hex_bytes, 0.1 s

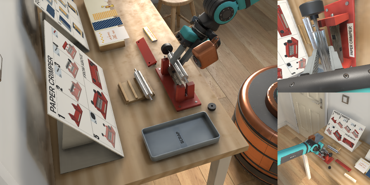R 84 659 771, -59 79 -18, 76 61 23, 25. Camera 765, -5 72 69, 100 7 0

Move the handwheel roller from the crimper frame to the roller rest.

800800800800800800DF6
